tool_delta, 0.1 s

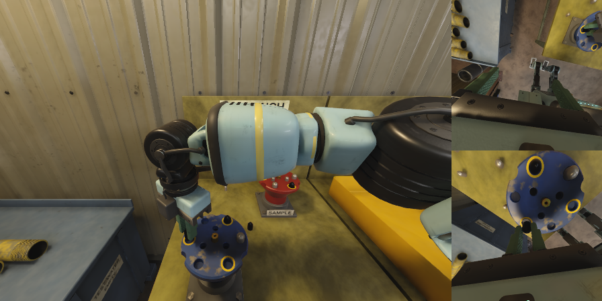R -85 301 236, 0 100 1, 78 1 -62, 18. L -296 88 85, 0 100 0, 100 0 0, 110. Base. Head 0 24. Camera 471, 0 41 91, 100 0 0

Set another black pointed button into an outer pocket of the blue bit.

R501499507500500500482
